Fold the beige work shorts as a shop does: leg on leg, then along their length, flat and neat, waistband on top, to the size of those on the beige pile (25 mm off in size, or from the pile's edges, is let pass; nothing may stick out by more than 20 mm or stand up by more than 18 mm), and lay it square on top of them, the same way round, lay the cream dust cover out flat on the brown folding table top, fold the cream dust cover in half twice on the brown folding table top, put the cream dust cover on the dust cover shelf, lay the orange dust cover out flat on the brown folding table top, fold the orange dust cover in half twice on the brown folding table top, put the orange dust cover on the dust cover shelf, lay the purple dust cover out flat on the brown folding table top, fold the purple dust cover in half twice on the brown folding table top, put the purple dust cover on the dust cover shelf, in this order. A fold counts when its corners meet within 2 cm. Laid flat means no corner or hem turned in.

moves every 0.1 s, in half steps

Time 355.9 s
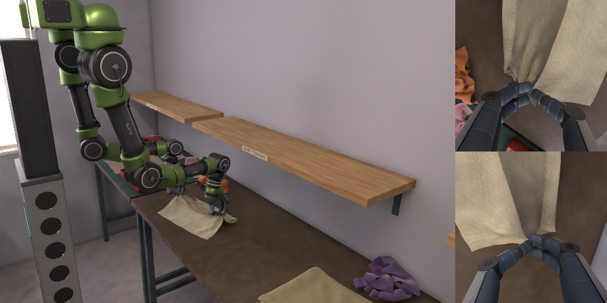C520 R490692588526593527564462567000t500495641i512505644m488504644e424623526 L440692636526593528437538433000t500507643i512493645m488493644e354625605

R495440494525504477500 L500440500525504477500
R496436495521504478500 L505436504522504479500
R498432497519506479500 L507432510520506480500
R498428497518506480500 L511428512518508480500
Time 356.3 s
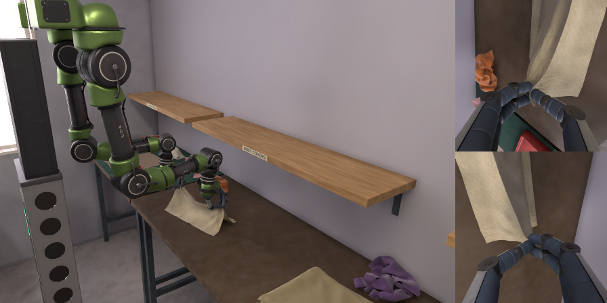C520 R490682587537585537560447560000t500495641i512505644m488504644e416625518 L441682637537585538440553440000t500507643i512493645m488493644e347625603

R498426497519508481500 L511426512518508480500
R500424497517508483500 L511426512517508483500
R500424497517508483500 L511426512517508483500
R500424497517508483500 L512426513517508483500
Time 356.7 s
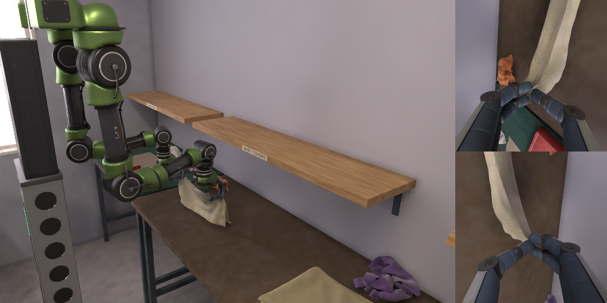C520 R490671587547577543557436552000t500495641i512505644m488504644e411625514 L443670639547577543443564448000t500507643i512493645m488493644e343625602

R500428497517508483500 L512430513517506483500
R499446498 L509448509512504486500
L504468505
L501486502
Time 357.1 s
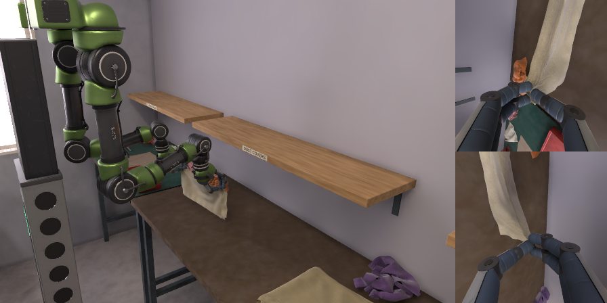C520 R491661587554570547553429546000t500495641i512504644m488504644e408625511 L445661640554570547447571454000t500507643i512493645m488493644e341625601

hold
hold
hold
hold
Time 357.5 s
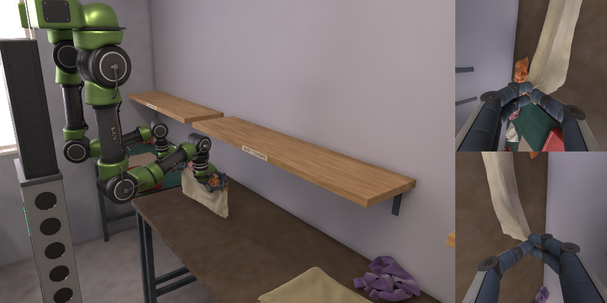C520 R491661587554570547553429545000t500495641i512504644m488504644e408625511 L445661641554570547448572454000t500507643i512493645m488493644e341625601

hold
hold
R502508506502504499500 L509508513500506500500
R507518513502510499500 L524518527500510500500
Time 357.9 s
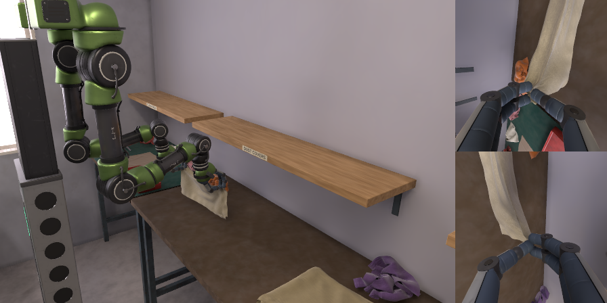C520 R491661587554570547553428545000t500495641i512504644m488504644e408625511 L445661641554570547447572454000t500507643i512493645m488493644e342625601

R510528517500514500500 L535526539500514500500
R510530520500514500500 L539530543500516500500
R510532520500516500500 L540530545500516500500
R507530517499514498500 L534530540500514500500
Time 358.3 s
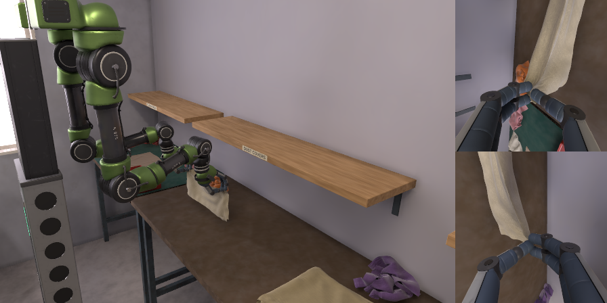C520 R493666590558570542556428541000t500495641i512504644m488504644e410625513 L451666647558570542444572459000t500507643i512493645m488493644e348625603

R492536503500512497500 L511536522502510499500
R475544489 L484544499
R460550475 L463550480503504498500
R453552470503500498500 L453552470502502496500
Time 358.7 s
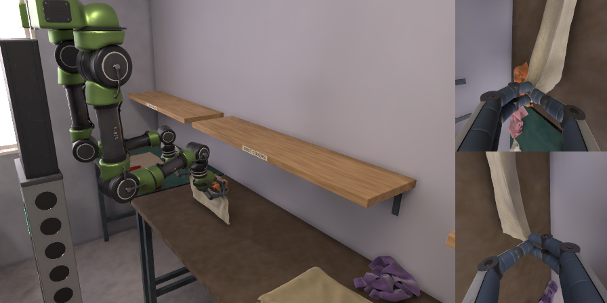C520 R491672590561569539558428538000t500495641i512504644m488504643e408625511 L452672649560569540442572462000t500507643i512493645m488493644e347625603

R452554468 L451552466
R452554468 L452554468502500496500
R452556468502500496500 L452554468
R452556468 L452556468502500496500
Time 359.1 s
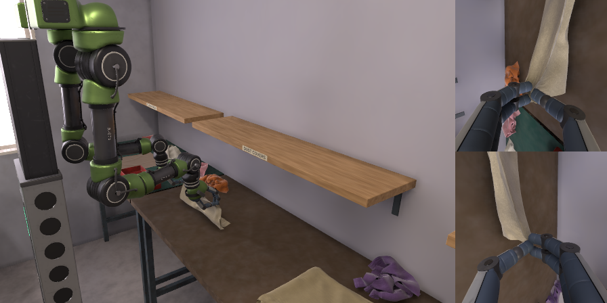C520 R483681585561568540557427537000t500495641i512504644m488504643e402625504 L444681644561568541443574463000t500507643i512493645m488493644e338625600

R451552466502500496500 L451552466502500496500
R448548466504500495500 L450550465502500496500
R447546464504500495500 L450546465504500495500m500513494
R447546464504500495500 L450544465504500495500
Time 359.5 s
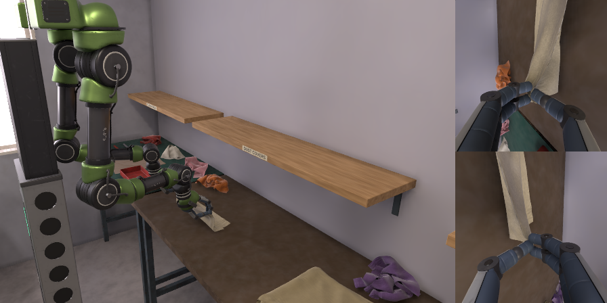C520 R476689580563566541555425536000t500495641i512504644m488504643e397624497 L437689639563566542445575464000t500507643i512493645m488493644e330624598

R448546466504498495500 L448544466504500495500
R448544466504498495500 L448546466504500495500
R448546466504498495500 L448546466504500495500
R450544465504500495500 L448544466504500495500
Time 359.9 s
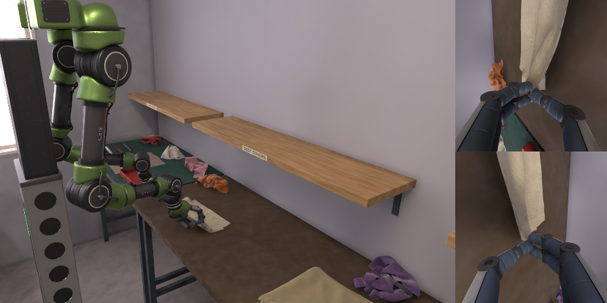C520 R468696575565563543553423535000t500495641i512504644m488504643e393622490 L429696634564563543447577465000t500507643i512493645m488493644e322622597

R451538466504500495500t500515492 L449538468504500495500
R453530465 L450530469
R454524467503500498500 L452524471502500496500
R457520467503500498500 L453520472502500496500
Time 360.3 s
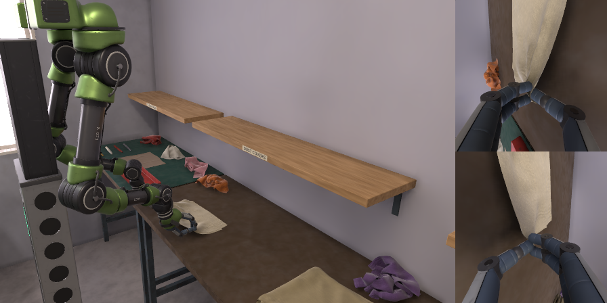C520 R460702570566561544551421534000t500495641i512504644m488504643e392620483 L421701629566561544449579466000t500507643i512493645m488493644e315620598

R457520467502500496500 L453520472502502496500
R459518471502500496500 L456518473502502496500
R468514476 L469514481
hold
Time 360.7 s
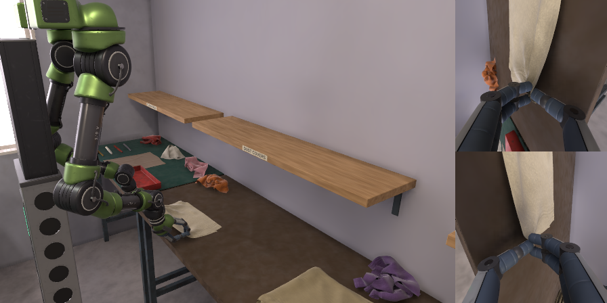C520 R454705565567559544550420533000t500495641i512504644m488504643e392618477 L415704625567559544450581468000t500507643i512493645m488493644e310617600

hold
R499502498
L499500498
hold
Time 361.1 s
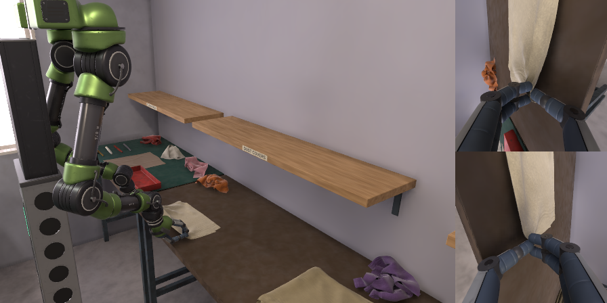C520 R453705564567559544549419533000t500495641i512504644m488504643e392617476 L414705625567559544451581468000t500507643i512493645m488493644e309617600

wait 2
Rt500511494i500491495m500492496 Lt500486493i500511495m500510495
Rt500498499i500502499m500503500 L498498501t500499498i500499499m500499499
R500498500t500485503i500515502m500515502 Lt500513503i500487502m500487502
Rt500481504i500517502m500517503 Lt500517503i500484502m500484502
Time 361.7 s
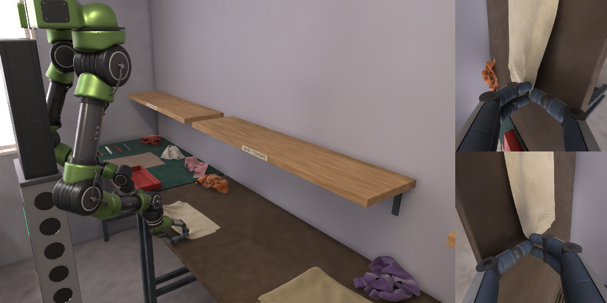C520 R453705564567559544549419533000t500491642i512508644m488508644e392617476 L414705625567559544451581468001t500509642i512491645m488491644e309617600

Rt500483504i500516503m500516503 Lt500516503i500485502m500485502
Rt500492501i500508501 Lt500508501i500492501m500492501
Rt500498501m500504501 Li500497500m500497500
Rt500498501m500501500
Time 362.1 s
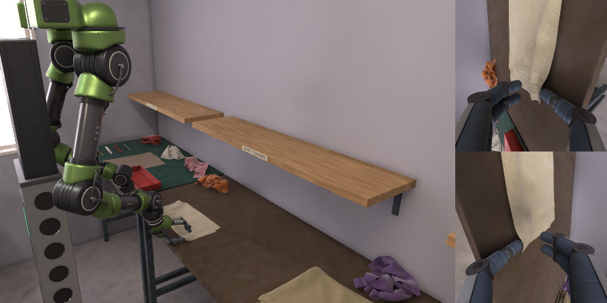C520 R453705564567559544549419532029t500478645i512523646m488523647e392617476 L414704625568559544451581468029t500523645i512477647m488477646e309617600

hold
Rt500497501
R494494495 L494494495
R483486487 L482486489t500502500
R473480480t500497500 L471480484
R468474476t500499500 L465474479
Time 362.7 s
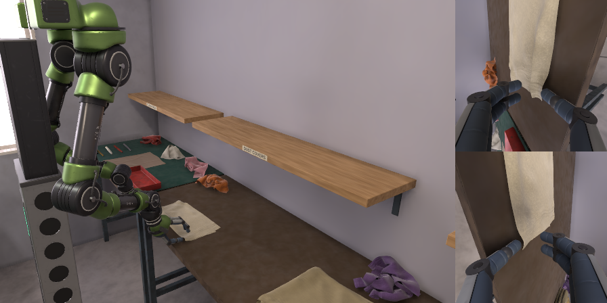C520 R451703563567559544550420533031t500475646i512523646m488523647e392616474 L411703623567559544450581468031t500525645i512477647m488477646e306616601

R466474473t500501500 L462474478t500499500
R467474475t500501500 L462472478t500499500
R480468482498500504500 L477466489498498504500
R500454497493500510500 L500454503493498510500
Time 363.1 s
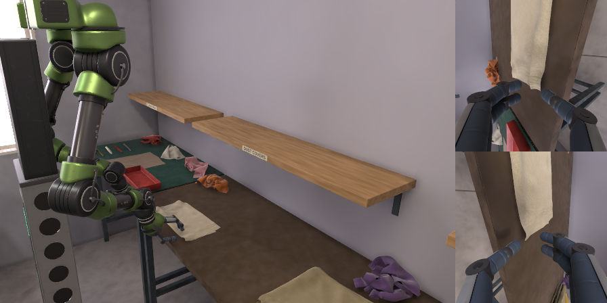C520 R446699559567560544550420533031t500475646i512523646m488523647e394613467 L406699620567559544450580468030t500524645i512477647m488477646e300613605

R518442511489500518500 L521444515489500518500
R530436520486500522500 L531438522485500521500
R531444522490508524500 L532444521480494517500
R527458520502518526500 L527456517474480509500
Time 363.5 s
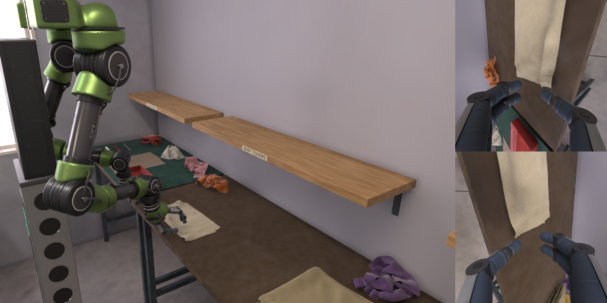C520 R449690561561569540558427537031t500475646i512523646m488523647e388615472 L409690623561568540443573462030t500524645i512477646m488477646e303614598

R522472516510530527500 L522470514470470502500
R519478513516538528500 L519478513469462498500
R519482513516540528500 L518480511468460496500
R519482513516540528500 L518482511468458496500
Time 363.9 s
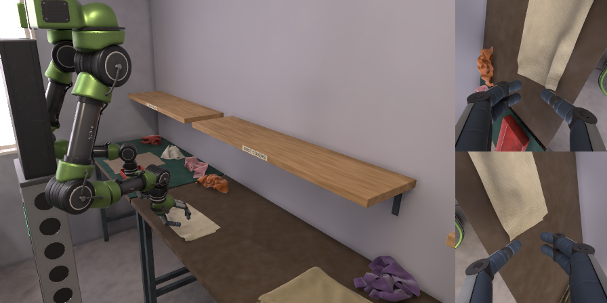C520 R453686563556575534574436521031t500475646i512523646m488523647e386617479 L412686625553575539452564441030t500524645i512477646m488477646e309617593

R518482511516540528500 L519482513468460496500
R520482510518542529500 L518484514468460496500
R520482510518542529500 L518482514466460495500
R520482510518542529500 L517482513466458495500
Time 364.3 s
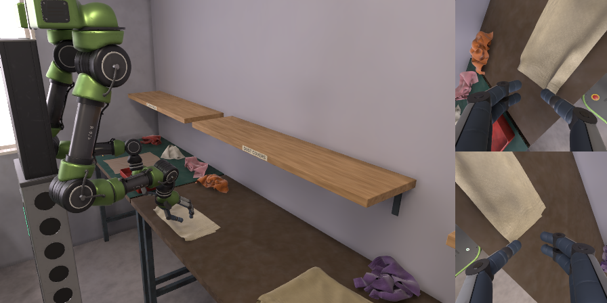C520 R455684565551581529585447498031t500475646i512523646m488523647e385619485 L415683627546581536468553421030t500524645i512477646m488477646e315619590

R520482510517540527500 L517482513466458495500
R518484511516540528500 L518482511468458496500
R518484511516540528500 L518484514468460496500
R518484511517542530500 L518482514468460496500
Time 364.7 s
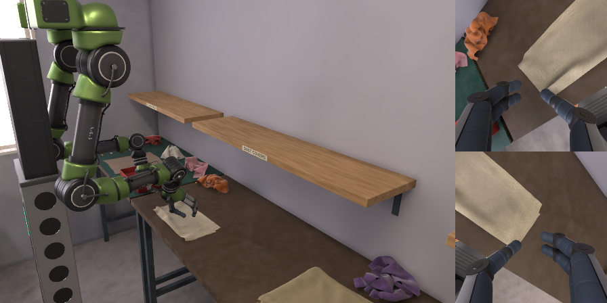C520 R458681566544586526589462474031t500475646i512523646m488523647e385620490 L418681629541586531489538408030t500524645i512477646m488477646e320620589

R520482510518542529500 L518484514466460495500
R520482510518542529500 L517482513466458495500
R519482509517540527500 L517484513466458495500
R519482509517540527500 L515484514468458496500
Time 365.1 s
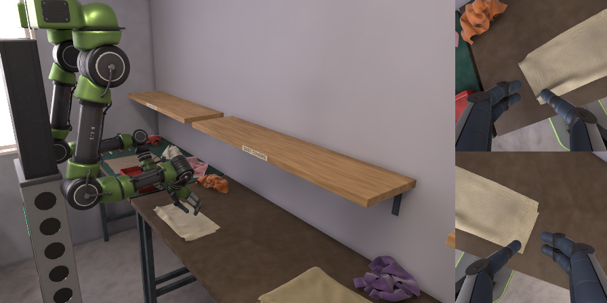C520 R461679568536590525585479451031t500475646i512523646m488523647e387622495 L420678631537590523511521403030t500524645i512477646m488477646e325622589

R517482510517540527500 L517484513469460495500
R519484509518540529500 L515482514469460495500
R516486508515534524500 L513486511474468494500
L507490507483478497500
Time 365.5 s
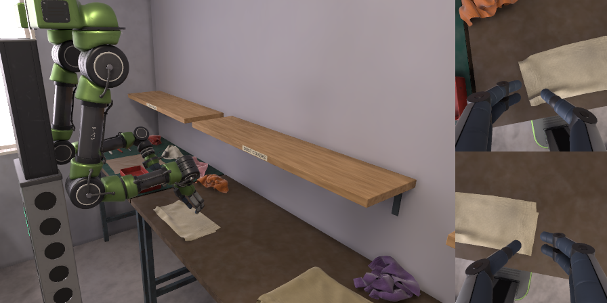C520 R464676570528592526574497433031t500475646i512523646m488523647e388622498 L423676633535593516532504405030t500524645i512477646m488477646e329622589

hold
L500498500497496500500
hold
hold
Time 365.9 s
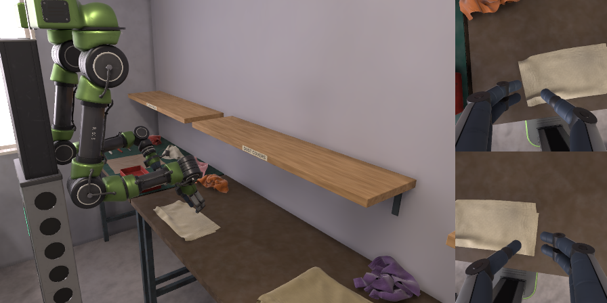C520 R465676570526593527571500430031t500475646i512523646m488523647e388623499 L423676633534593514537500407030t500524645i512477646m488477646e329623589

R497504500t500502500m500499500 L500504500i500501500
R497532502500502507500t500506500i500495500m500495500 L500530500494498502500t500496500i500505500m500504500
R492562506501506514500 L503560500488496504500
R491586509501508519500t500506500m500495500 L504586502482494506500t500496500i500505500m500504500
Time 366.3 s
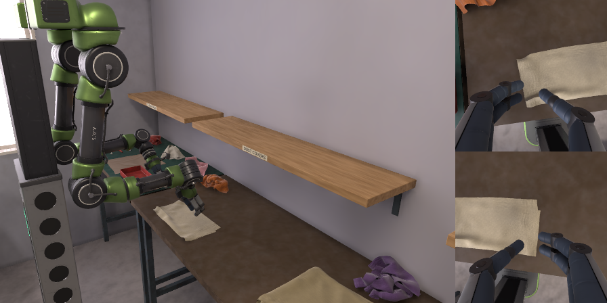C520 R464682571523594527570503429022t500481646i512519646m488519647e389623500 L424681633533594511538497407024t500521645i512481647m488480646e331623590

R491596509502508520500t500506500i500495500m500495500 L505596504479494505500t500496500i500505500m500504500
R491600509502508520500t500506500i500495500m500495500 L504602505477494506500t500496500i500505500m500504500
R490600507502508520500t500506500i500495500m500495500 L502598503479494505500t500496500i500505500m500504500
R492580506502506516500t500506500i500495500m500495500 L498582501486496505500t500496500i500505500m500504500
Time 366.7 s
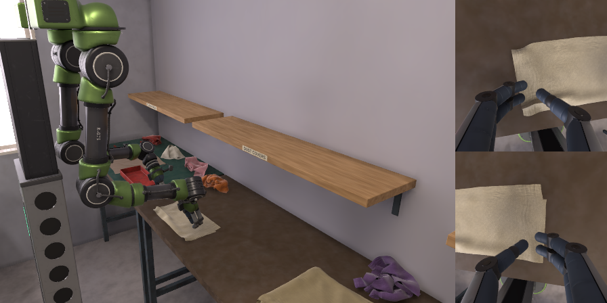C520 R463697572513595527566512426009t500488646i512514647m488513647e394624502 L424697634530595501541488410014t500516645i512486647m488484646e337624594

R491558501501504509500t500506500i500495500m500494500 L499560498t500496500i500505500m500504500
R494540499t500506500i500495500m500494500 L496542498t500496500i500505500m500504500
R495532496i500495500m500494500 L496534498t500496500i500505500m500504500
R496530498i500495500m500495500 L495532496t500496500i500505500m500504500
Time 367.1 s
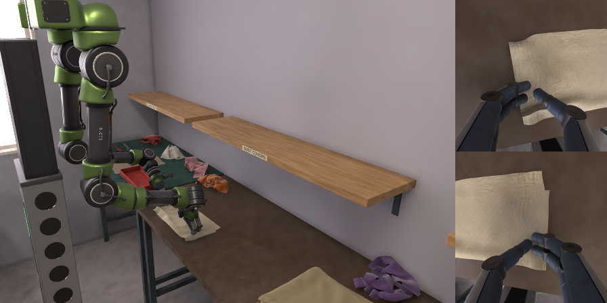C520 R462704572511596527565514425000t500494646i512508647m488507647e396624504 L424704633529596499541487410004t500511645i512492647m488488646e339625596

R498528497i500495500 L498530497t500496500i500505500m500504500
R494520495t500506497i500496498m500495498 L496520495t500496500m500504500
R489512488t500516492i500490495m500489494 L494510495t500496500i500503500m500504500
R485504483t500523487i500485492m500483491 L493504493t500495500i500505500m500504501
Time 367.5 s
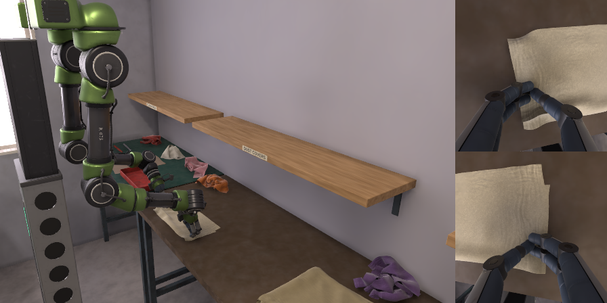C520 R461707572511596527565514425000t500498644i512504645m488503646e397624504 L424707633529596499541487410000t500507645i512496647m488494646e340625596

R481502481t500523486i500484492m500483491 L491504491t500495500m500503501
R481500481t500520487 L491504491t500495500m500503501
R483500483i500485492 L490504490m500504501
R484500482 L489504491t500497499m500499500
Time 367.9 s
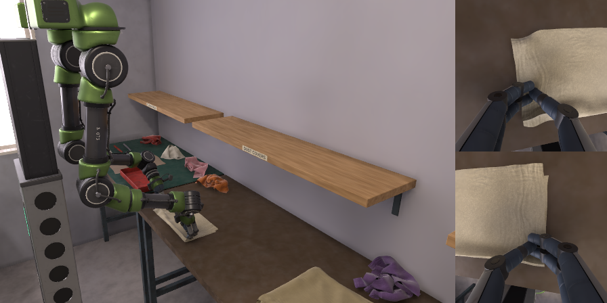C520 R458707569511596527565514425000t500500643i512503645m488503645e394624503 L423707633529596499541487410000t500505647i512497648m488497647e339625596

R484500482 L489504491t500488494i500511495m500506497
R483500483 L489504491t500479488i500517491m500513493
R483496483 L490498493t500474484i500522488m500518491
R488478487 L494480495t500476485m500517491
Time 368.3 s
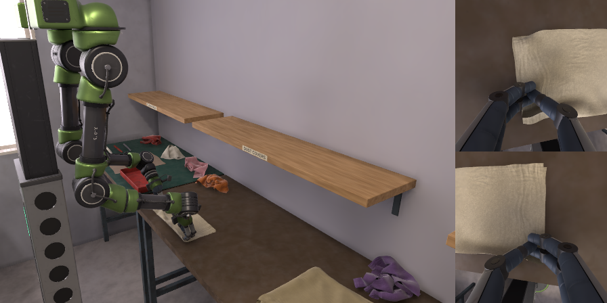C520 R456707566511596527565514425000t500501643i512503645m488502645e391623502 L422707631529596499541487410000t500501645i512499647m488498645e338625595

R495456496 L499456496i500520489
R508434514500498493500 L511434495506500495500i500519489
R519424533501498484500 L521422492513500493500
R526418546500496480500 L531418488519502491500
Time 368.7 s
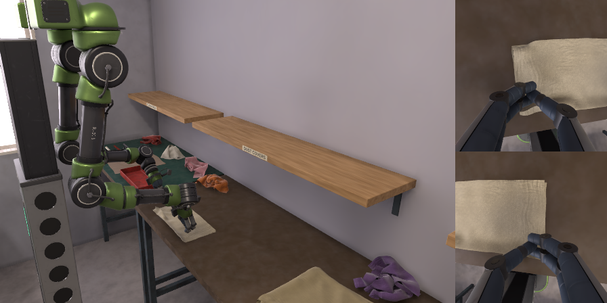C520 R458698569515595527566511426000t500501643i512503645m488502645e388623500 L424698631531595503541489410000t500501645i512500647m488498645e335624593

R528416552500496476500t500512492i500489494m500488494 L536414489522502489500t500504501i500496500m500498501
R530414552501496474500 L537414486522502489500
R528418549501496474500t500514491i500488494m500487493 L535418487522502489500m500498501
R521440536t500518489i500486493m500484492 L525440490t500499499i500501499m500501500
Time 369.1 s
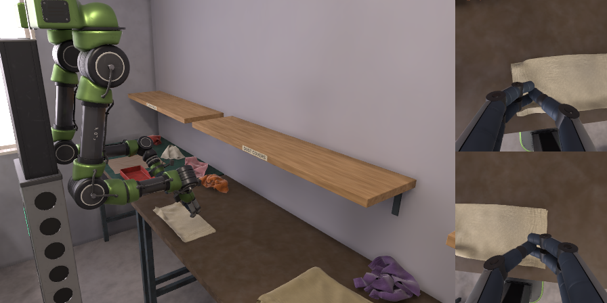C520 R463685577527592527568502427000t500500643i512503645m488502645e390623498 L429685629536592514540498408000t500504645i512496647m488496646e330623592

L514464495509500496500t500494497i500505497m500505498
R504486509 Lt500492496i500506497m500506497
Rt500517489m500485492 L502494499t500491496i500507497m500507497
Rt500516490i500487493m500486492 Lt500490494i500508496m500508496
Lt500491496m500507497
